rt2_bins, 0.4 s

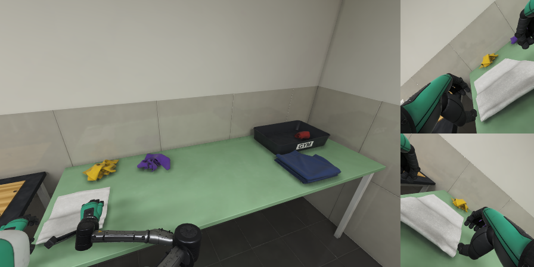R 553 -96 95, 51 4 -86, 85 6 51, 44, tips 15 17 124, 21 76 125, 4 77 125, -12 77 122, -28 79 109. L 552 114 96, 52 -2 -85, -85 5 -52, 44, tips 15 -17 124, 21 -76 125, 4 -76 125, -13 -77 122, -27 -79 109. Base. Camera -125 -339 774, 84 -30 -45, -34 -94 1

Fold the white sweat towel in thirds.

0 174 129 144 124 171 128 138 128 128 128 128 128 128 128 128 128 128 128 128 128 128 128 174 129 144 131 171 129 139 128 128 128 128 128 128 128 128 128 128 128 128 128 128 128 128 128 128
